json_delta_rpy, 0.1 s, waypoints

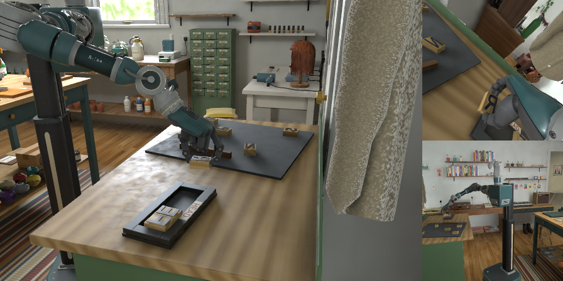R 458 -552 83, 5 -2 -100, 96 -29 5, 45, tips 15 16 124, 23 75 125, 7 75 125, -10 42 56, -22 41 51. Base. Camera 428 -1354 429, 6 93 -35, 100 -7 -1

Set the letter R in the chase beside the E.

{"arm": {"position": {"x": -60.6, "y": -110.9, "z": -7.6}, "rotation": {"roll": -0.3, "pitch": 0.4, "yaw": -10.9}, "grip": 0.31, "thumb": {"thumb_x": 0.9, "thumb_y": 18.0, "thumb_z": -3.0}, "index": {"index_x": -0.9, "index_y": -9.3, "index_z": -1.7}, "middle": {"middle_x": -0.3, "middle_y": -9.4, "middle_z": -2.6}, "ring": {"ring_x": -0.1, "ring_y": 0.2, "ring_z": -0.1}, "little": {"little_x": 0.7, "little_y": -0.7, "little_z": 0.5}}, "base": {"forward": 0.4, "left": 0.5, "turn_left": 0.0}}
